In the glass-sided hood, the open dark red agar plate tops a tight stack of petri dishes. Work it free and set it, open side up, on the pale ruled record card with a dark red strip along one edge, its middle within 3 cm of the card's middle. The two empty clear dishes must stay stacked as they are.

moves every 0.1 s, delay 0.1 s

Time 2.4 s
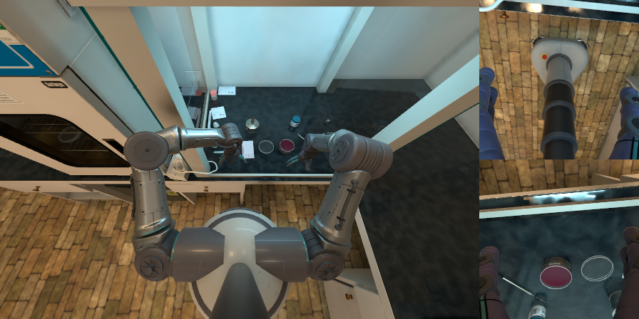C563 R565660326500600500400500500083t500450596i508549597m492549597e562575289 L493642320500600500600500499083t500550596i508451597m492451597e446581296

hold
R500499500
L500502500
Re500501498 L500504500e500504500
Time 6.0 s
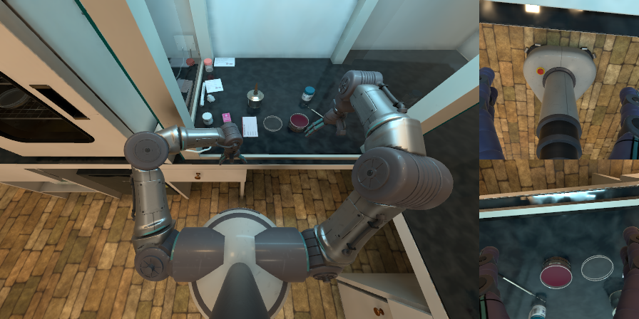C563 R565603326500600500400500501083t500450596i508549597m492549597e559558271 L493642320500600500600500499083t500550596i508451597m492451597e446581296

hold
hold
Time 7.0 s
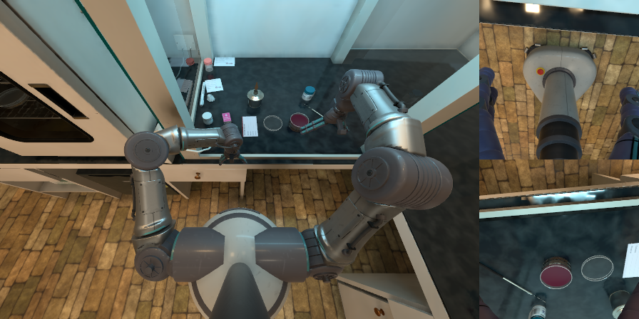C563 R565603326500600500400500501083t500429581i508570583m492570583e559558271 L493643320500600500600500499083t500550596i508451597m492451597e446581296

hold
R501507511504501500500i500499501m500499501
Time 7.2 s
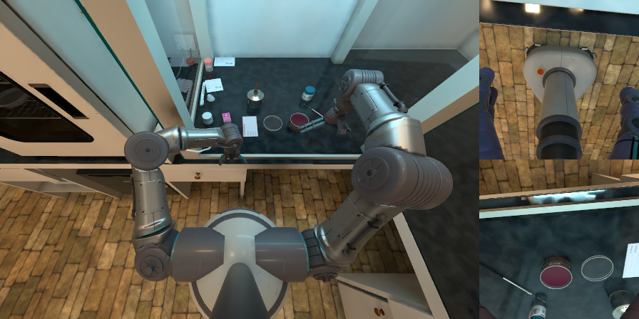C563 R565603326500600500400500501083t500427579i508573580m492573580e559558271 L493643320500600500600500499083t500550596i508451597m492451597e446581296

R502515524508502499500t500504503i500496504m500496504
R502522536512504499500t500507507i500492507m500492507
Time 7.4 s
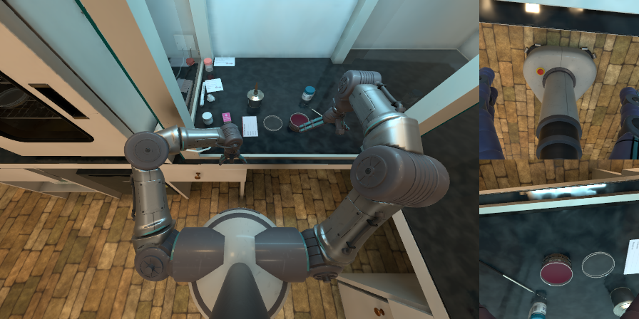C563 R566605329500600504400500502083t500427579i508572581m492572581e559559272 L493643320500600500600500499083t500550596i508451597m492451597e446581296

R503527543515504499500t500509508i500490508m500490508
R504530545516505498500t500506504i500488508m500488508
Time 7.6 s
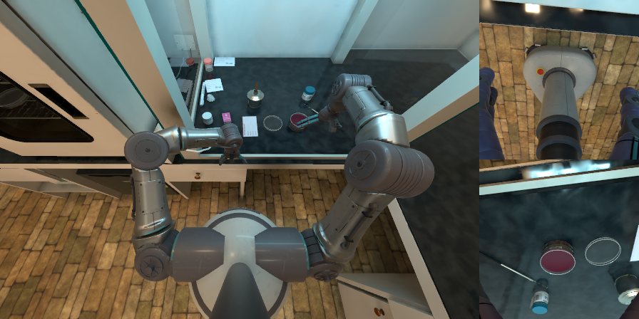C563 R566610338501599513400501505083t500433585i508568585m492568585e559561276 L493643320500600500600500499083t500550596i508451597m492451597e446581296

R504532545516505498500i500491506m500491506
R504534543517504498500t500500499i500497502m500497502
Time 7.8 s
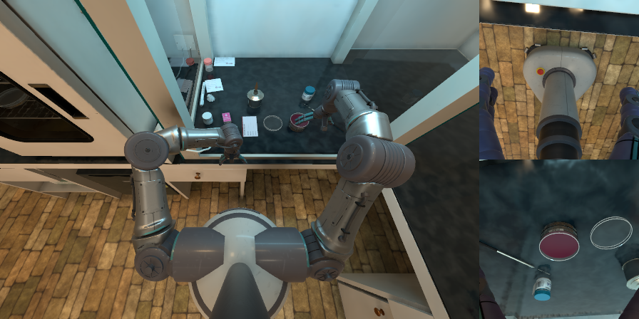C563 R567617348504597525400502509083t500438589i508561590m492561590e559565281 L493643320500600500600500499083t500550596i508451597m492451597e446581296

R505535542517504499500t500490492i500499501m500499501
R505537540516505499500t500508505i500491505m500491505
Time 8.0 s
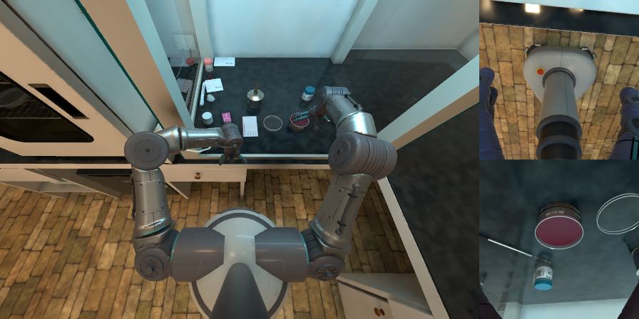C563 R568624357506593536401502512083t500438588i508559591m492559591e559570287 L493643320500600500600500499083t500550596i508451597m492451597e446581296

R505538537515505498500t500502501i500498501m500498501
R504533529513503498500t500506504
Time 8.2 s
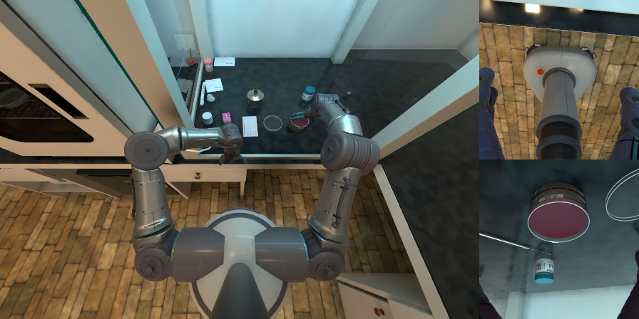C563 R569633366508588546401501516083t500437588i508556593m492556593e559577292 L493643320500600500600500499083t500550596i508451597m492451597e446581296

R503525519510502499500
R502513509t500503502
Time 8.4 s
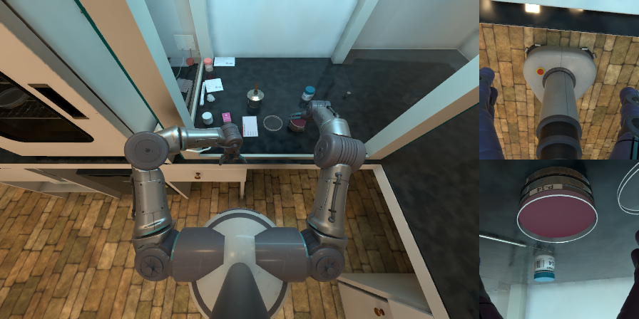C563 R570639372510584554402501518083t500440589i508556593m492556593e558584296 L493643320500600500600500499083t500550596i508451597m492451597e446581296

R500504502502501500500
hold
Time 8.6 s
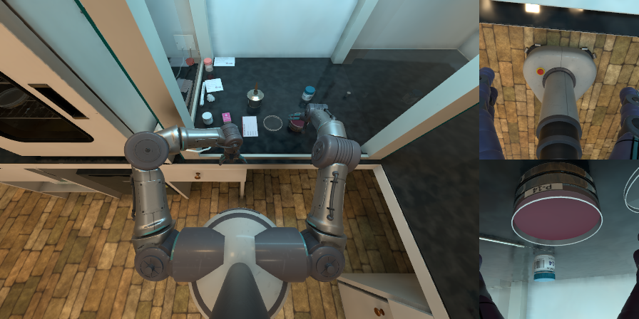C563 R571641373511582556402500518083t500441590i508557592m492557592e558587297 L493643320500600500600500499083t500550596i508451597m492451597e446581296

hold
R502511507
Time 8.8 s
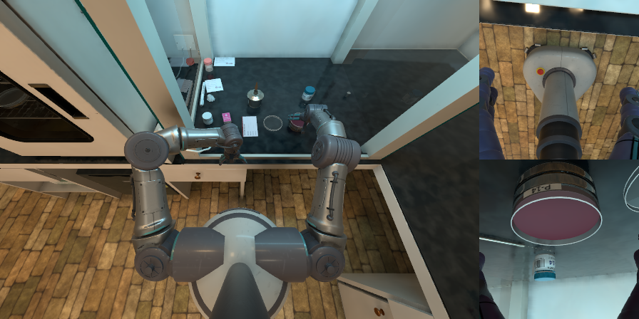C563 R571641373511582557402500519083t500442591i508557592m492557592e558587297 L493643320500600500600500499083t500550596i508451597m492451597e446581296

R503521514
R503521514
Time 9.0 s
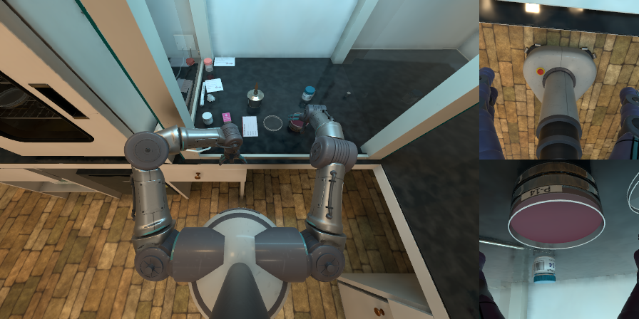C563 R571645375511582556402500519083t500442591i508557592m492557592e558590298 L493643320500600500600500499083t500550596i508451597m492451597e446581296

R502515510t500501501i500499501m500499501
R501509506
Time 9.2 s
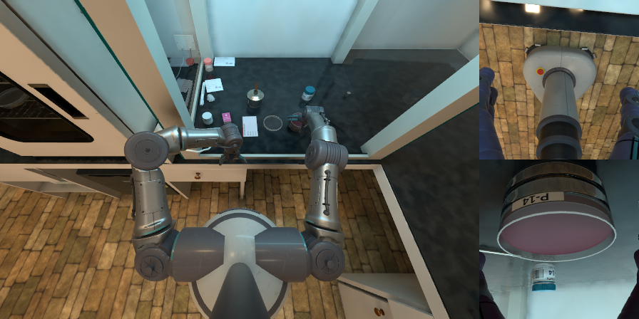C563 R572649378511582556402500519083t500442591i508557592m492557592e558597300 L493643320500600500600500499083t500550596i508451597m492451597e446581296

R500506503t500504503i500497502m500497502
R500502502t500502501i500499501m500499501
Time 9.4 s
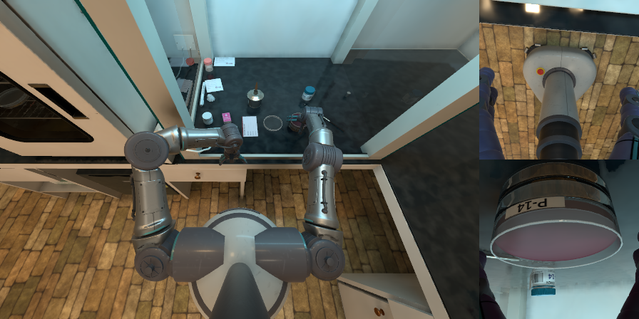C563 R572651379511582556402500519083t500443592i508556593m492556593e558602301 L493643320500600500600500499083t500550596i508451597m492451597e446581296

Rt500502501i500498501m500498501
hold
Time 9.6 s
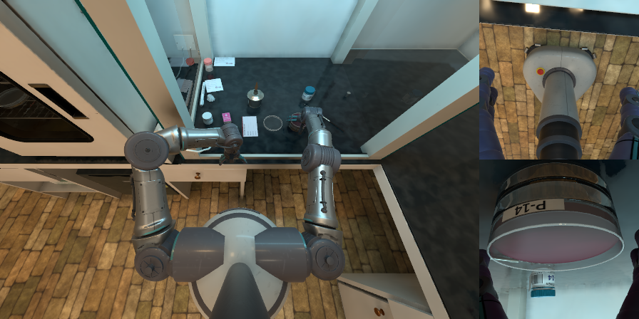C563 R572651380511582556402500519083t500445593i508555593m492555593e558604302 L493643320500600500600500499083t500550596i508451597m492451597e446581296

Rt500501500i500497501m500497501
Rt500505503i500495503m500495503
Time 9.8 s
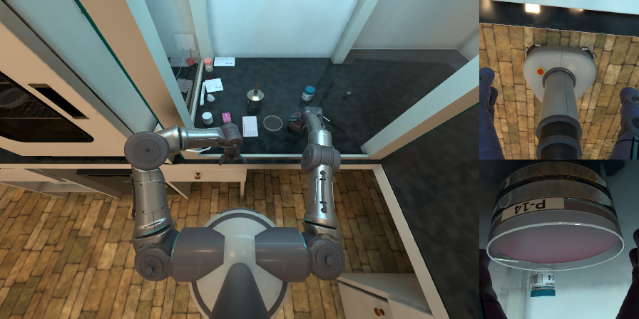C563 R572651380511582556402500519083t500445593i508554594m492554594e558605302 L493643320500600500600500499083t500550596i508451597m492451597e446581296

Rt500508503i500492503m500492503
Rt500510502i500490502m500490502
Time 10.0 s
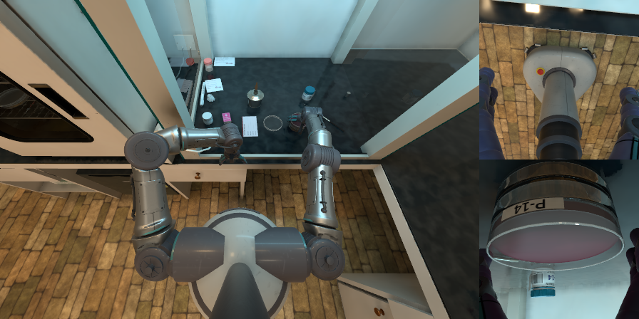C563 R572651380511582556402500519083t500448595i508552595m492552595e558604302 L493643320500600500600500499083t500550596i508451597m492451597e446581296

Rt500510501i500489501m500489501
Rt500504500i500499500m500497500
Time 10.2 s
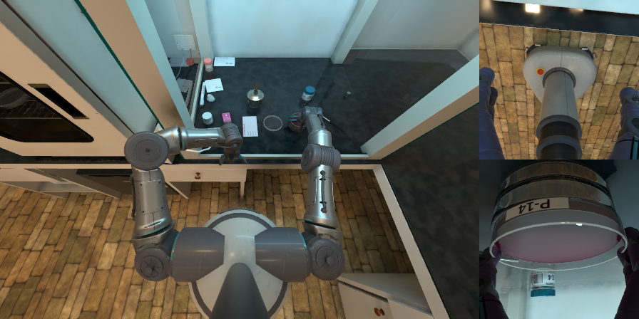C563 R572651380511582556402500519082t500452596i508547596m492546597e558604302 L493643320500600500600500499083t500550596i508451597m492451597e446581296

Rt500500501i500497501m500498501
Rt500505504i500493503m500495503
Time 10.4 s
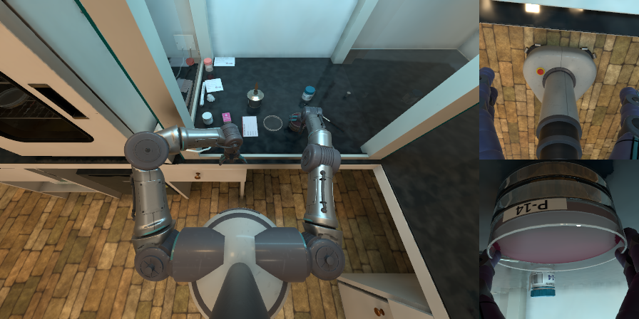C563 R572651380511582556402500519082t500452595i508547596m492546596e558604302 L493643320500600500600500499083t500550596i508451597m492451597e446581296

Rt500509504i500489503m500491503
Rt500511504i500491503
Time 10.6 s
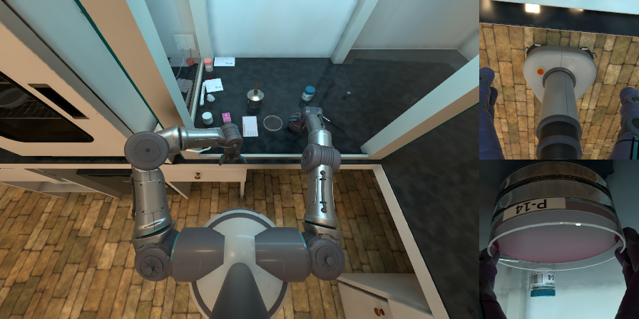C563 R572651380511582556402500519083t500451596i508546597m492545597e558604302 L493643320500600500600500499083t500550596i508451597m492451597e446581296

Rt500514504i500490502m500491501
hold
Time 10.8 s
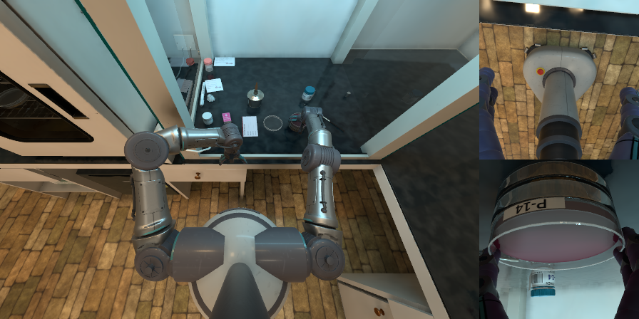C563 R572651380511582556402500519082t500452596i508545597m492544597e558604302 L493643320500600500600500499083t500550596i508451597m492451597e446581296

Rm500491501
Rt500512504i500489502
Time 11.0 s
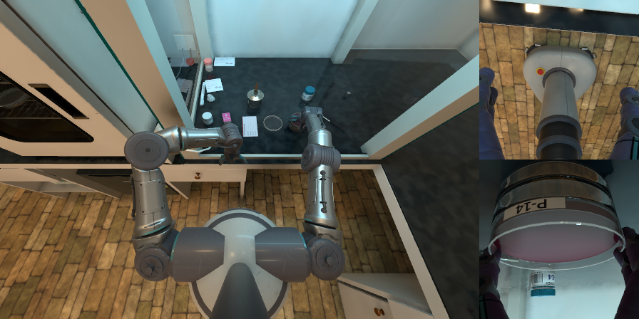C563 R572651380511582556402500519081t500452597i508545597m492544597e558604302 L493643320500600500600500499083t500550596i508451597m492451597e446581296

R500497500
R500493500
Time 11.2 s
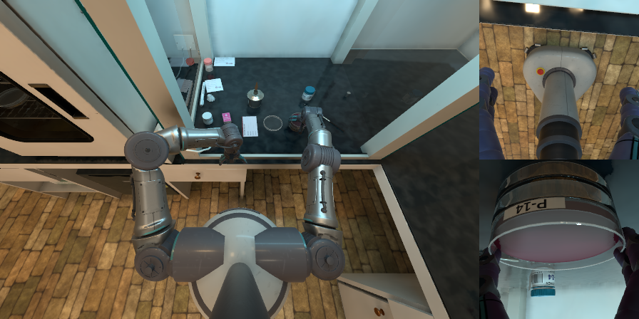C563 R572651380511582556402500519082t500452597i508545597m492544597e558604302 L493643320500600500600500499083t500550596i508451597m492451597e446581296

R500486500
R500482499
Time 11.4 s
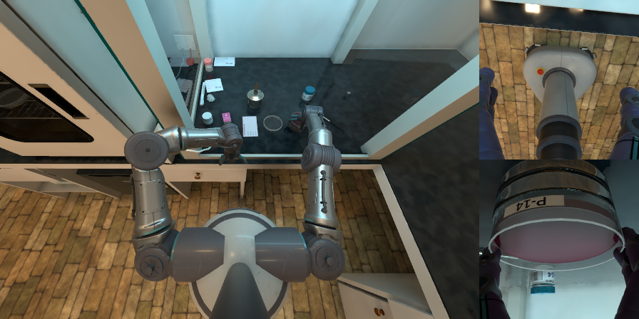C563 R572649380511582556402500519082t500451597i508545597m492544597e558604302 L493643320500600500600500499083t500550596i508451597m492451597e446581296

R500488499
hold
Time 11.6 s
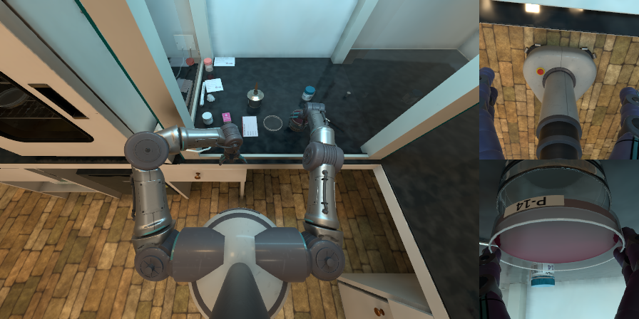C563 R572645379511582556402500519082t500451597i508545597m492544597e558601301 L493643320500600500600500499083t500550596i508451597m492451597e446581296

R500499500
R500499500
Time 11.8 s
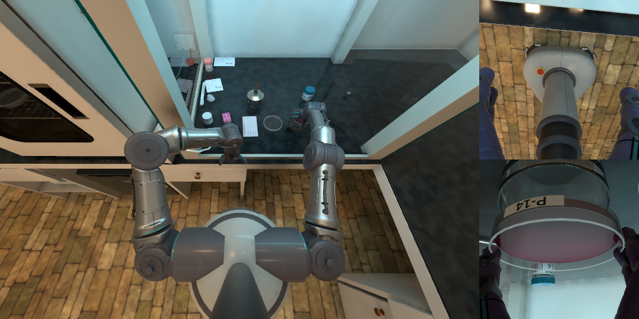C563 R572645379511582556402500519082t500451597i508545597m492544597e558600301 L493643320500600500600500499083t500550596i508451597m492451597e446581296

hold
R498499500
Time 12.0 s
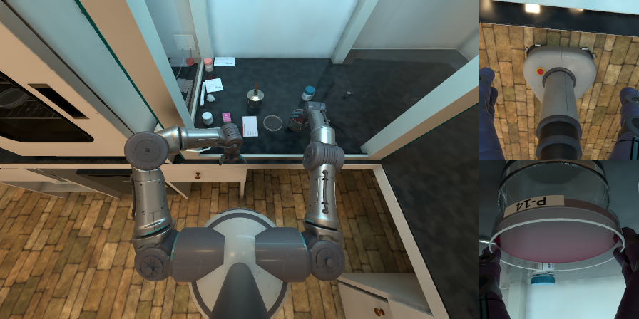C563 R572645379511582556402500519082t500451597i508545597m492544597e558601301 L493643320500600500600500499083t500550596i508451597m492451597e446581296

R489498499500498500500
R478497499500496500500
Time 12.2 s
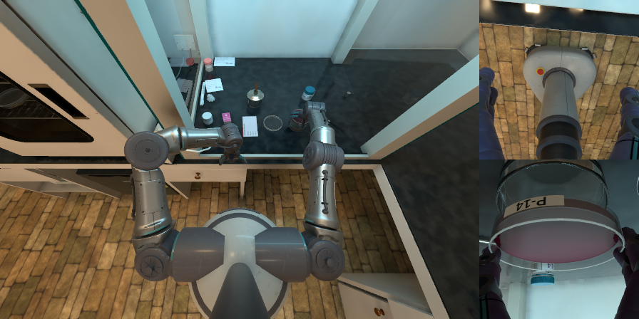C563 R571645379511582556402500519082t500451597i508545597m492544597e557601301 L493643320500600500600500499083t500550596i508451597m492451597e446581296

R466497498500494500500
R457498498500492500500
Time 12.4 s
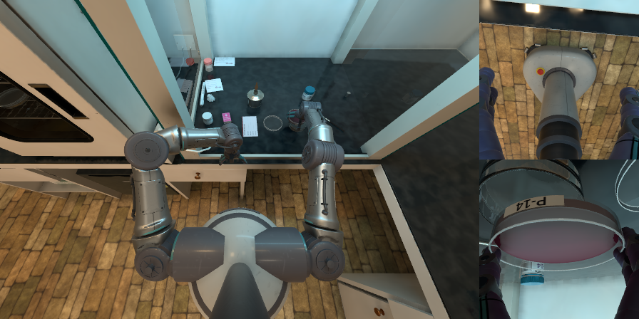C563 R565644379509582557401500515082t500451597i508545597m492544597e556598301 L493643320500600500600500499083t500550596i508451597m492451597e446581296

R453498497500491500500
R452498497500491500500
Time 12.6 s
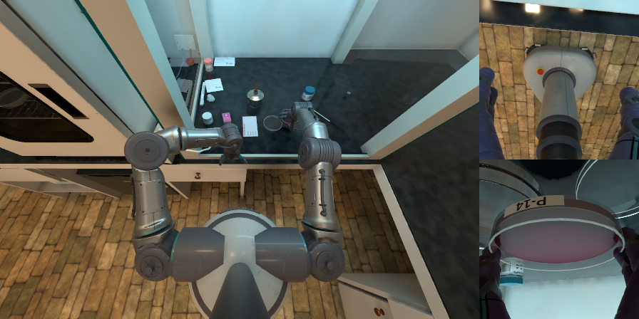C563 R555644379505582557400500509082t500451597i508545597m492544597e552594301 L493643320500600500600500499083t500550596i508451597m492451597e446581296

R452499498500492500500
R452501498500492500500
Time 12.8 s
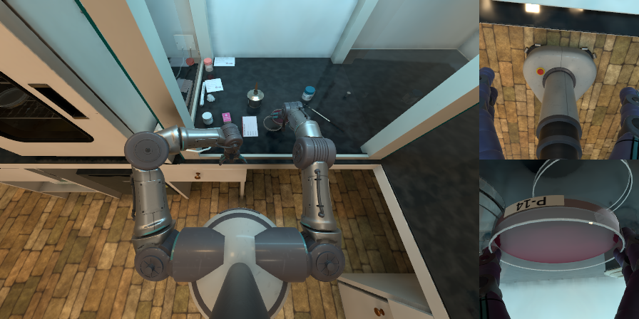C563 R545643378501582557400500502082t500451597i508545597m492544597e547592301 L493643320500600500600500499083t500550596i508451597m492451597e446581296

R453503497500491500500
R453505497500491500500
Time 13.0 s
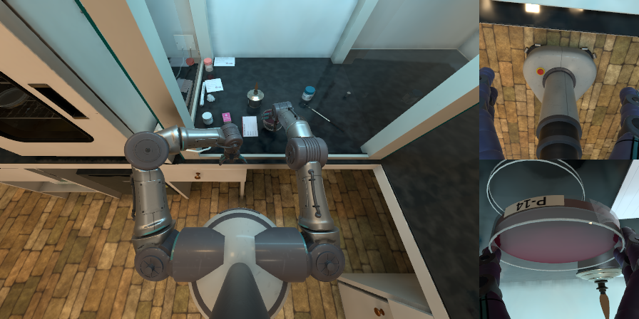C563 R535644378498582557400500496082t500451597i508545597m492544597e543592301 L493643320500600500600500499083t500550596i508451597m492451597e446581296

R453508498500492501500
R456513498500492501500
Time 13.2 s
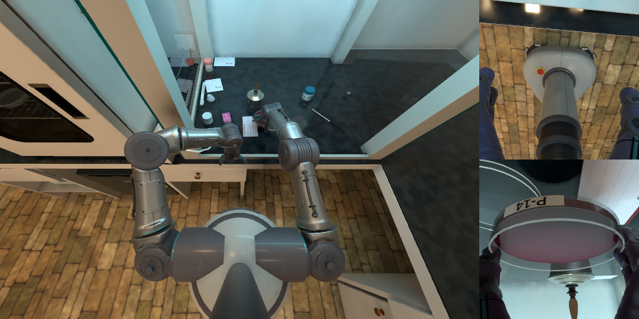C563 R524645378494582557401500490082t500451597i508545597m492544597e538594301 L493643320500600500600500499083t500550596i508451597m492451597e446581296

R467518499500493500500
R479521499500494500500
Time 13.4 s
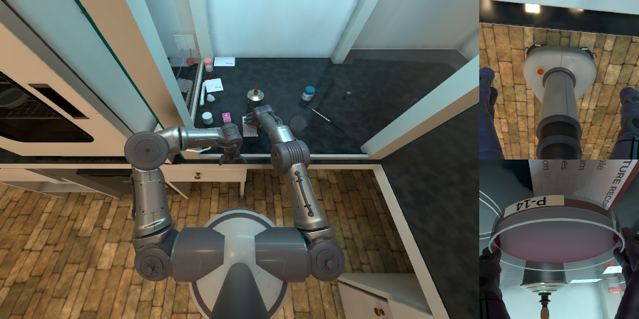C563 R515649377491582557401500484082t500451597i508545597m492544597e534598301 L493643320500600500600500499083t500550596i508451597m492451597e446581296

R490520499500495500500t500512503m500490502 L500500500
R496516499500497500500
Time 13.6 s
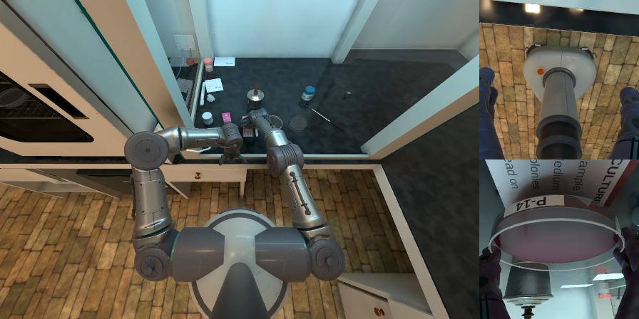C563 R512653377488582556402500480082t500451597i508545597m492544597e531603301 L493643320500600500600500499083t500550596i508451597m492451597e446581296

R500510500
R500506500
